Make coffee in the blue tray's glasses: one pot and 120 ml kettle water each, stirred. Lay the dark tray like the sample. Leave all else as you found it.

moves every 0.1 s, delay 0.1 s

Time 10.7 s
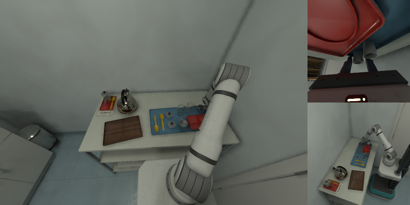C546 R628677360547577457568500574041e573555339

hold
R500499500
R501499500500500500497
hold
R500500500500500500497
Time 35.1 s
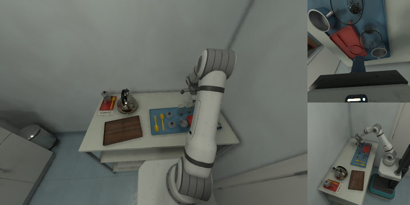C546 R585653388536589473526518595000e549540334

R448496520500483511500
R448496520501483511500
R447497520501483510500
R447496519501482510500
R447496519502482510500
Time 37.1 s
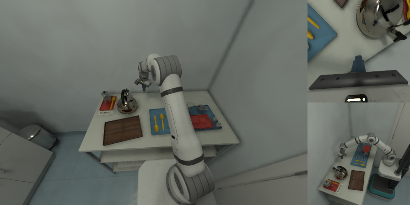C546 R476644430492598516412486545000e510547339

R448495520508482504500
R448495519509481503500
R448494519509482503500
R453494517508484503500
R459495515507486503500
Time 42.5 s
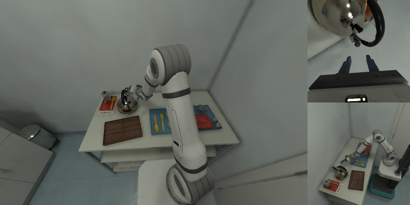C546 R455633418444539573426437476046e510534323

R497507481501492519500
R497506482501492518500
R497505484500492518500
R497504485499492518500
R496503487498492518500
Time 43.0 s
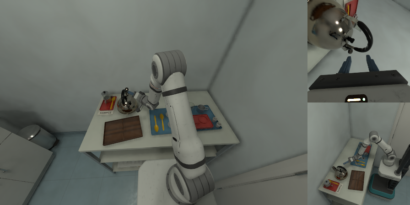C546 R454636409425516564454417467046e511541332

R496502488497492518500
R496501488497492518500
R496499488497492518500
R495498490498492516500
R495497492498492513500
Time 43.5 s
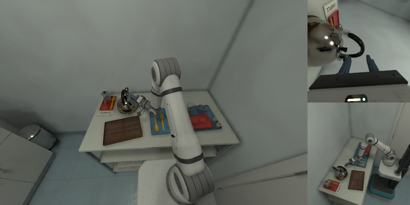C546 R452637402415493553488406468046e510551342

R496497494499494509500
R497497496500497506500
R498499498500499503500
hold
hold
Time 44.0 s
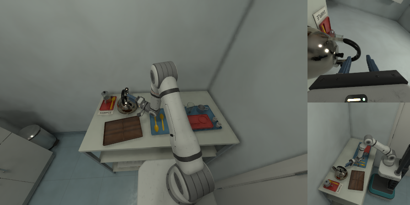C546 R450636400413483547501405468046e509556346

hold
hold
R493499502
R485498505500501500500
R477497509500502500500
R473496512
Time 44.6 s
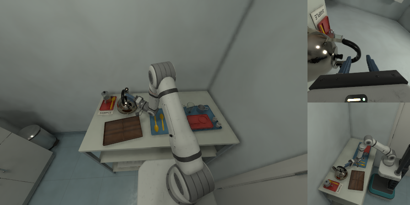C546 R447636401414483547501405468046e507556346

R473495514
R475496513
R481496510
R488498506
R495498503
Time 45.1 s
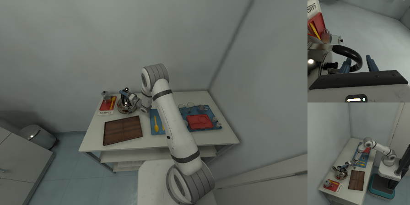C546 R434633408414483548501405468046e500558344

hold
hold
R500500500500500500460
R500500500500500500460
R500500500500500500460
R500500500500500500460
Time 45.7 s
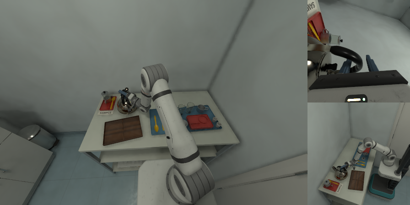C546 R433633408414483549501405468040e499558344

R500500500500500500464
hold
hold
hold
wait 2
R500494500
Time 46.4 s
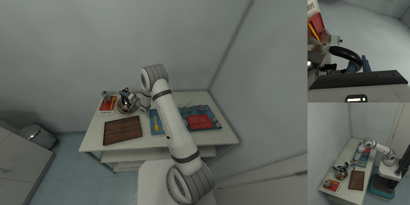C546 R433633408414483549501405469018e499558344

R500487500
R501481500
R501480499
R500485499504500501500
hold
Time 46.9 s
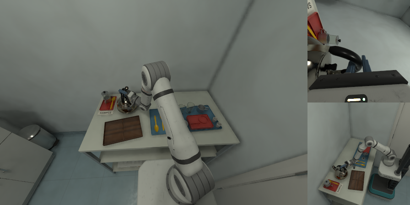C546 R433629408414485549500404471018e501553341

hold
hold
hold
hold
R501495499503500500500
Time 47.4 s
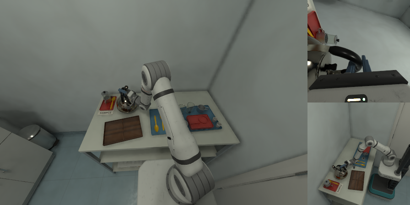C546 R433627408414484549501405470018e501553340

hold
R501495499
hold
hold
hold
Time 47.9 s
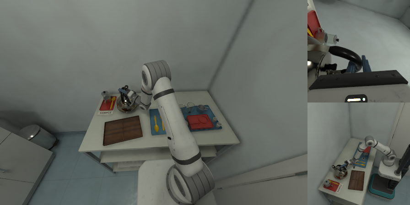C546 R433627408414484549500405469018e501553340

hold
hold
R500496499503500501500
hold
R501497499
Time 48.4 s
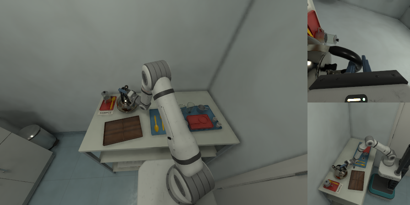C546 R433627408414483549501405468018e501553340

R506496498501503500500
R512494498500506500500
R520492497500510501500
R527491497499513502500
R531490497499515502500
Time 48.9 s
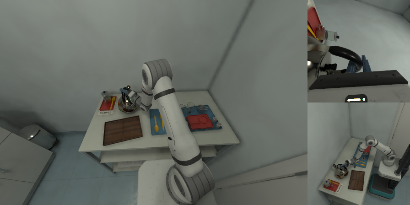C546 R438626408419484556498404470018e502550338

R532490497498515502500
R532490497498515502500
R532491497498515502500
R532490497498516502500
R533490497498516502500
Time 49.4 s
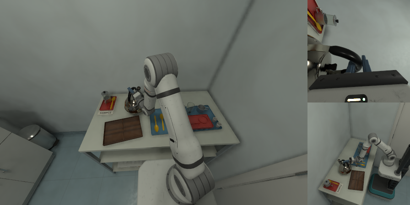C546 R454623407437486577494403478018e505542332

R533490496498516502500
R533491496498515503500
R533491496499515503500
R533491496499516503500
R533491496499516503500
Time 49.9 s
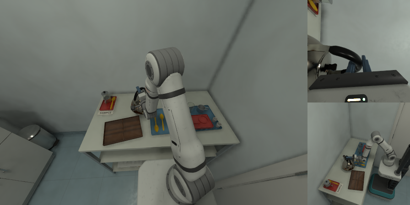C546 R469620405459490591492401485018e506536324

R533491495498516503500
R534491495498516503500
R533490495499515503500
R533491495499515504500
R533491495499516504500
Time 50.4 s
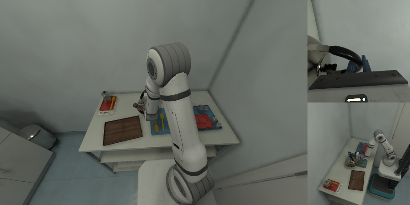C546 R488616403489493599494401492018e508531318

R533491494499516504500
R533491493499516504500
R534492493499516504500
R533491494499516504500
R533491494499515504500
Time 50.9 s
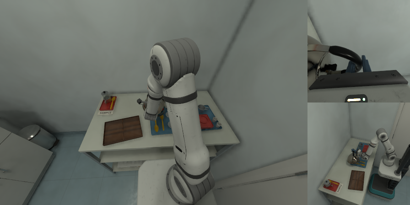C546 R504613400515496599498400496018e511528312

R533491493500515504500
R532492492500515504500
R528492493500514504500
R521493495500510504500
R514495497500507502500
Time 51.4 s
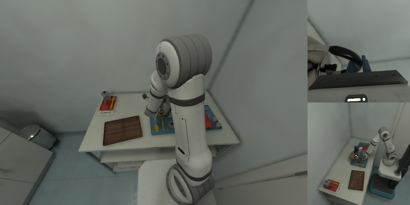C546 R522610396544500590505400498018e514525308

R507496498
hold
R500497499
hold
R500497500500500500500
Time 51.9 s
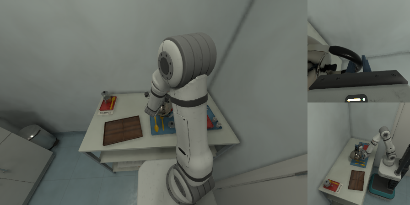C546 R526609396549501587506400498018e515524307

R500497499499500500500
hold
hold
hold
R500498500
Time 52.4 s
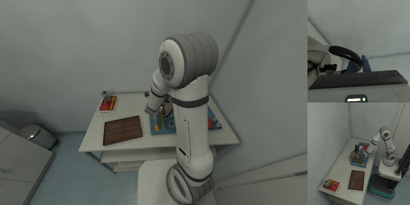C546 R526609396549502587506400499018e515524306

R500499500
R500499500
hold
hold
hold
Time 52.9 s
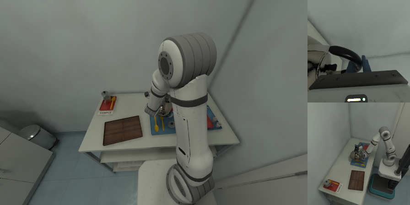C546 R526609396549502587506400499018e515524307

hold
hold
hold
hold
hold
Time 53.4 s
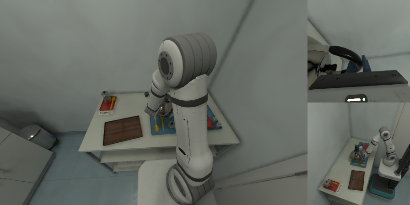C546 R526609396549502587506400499018e515524307

R505498499500500503500
R510500500500500506500
R516500500501499508500
R519501501500499509500
R519501501500499509500
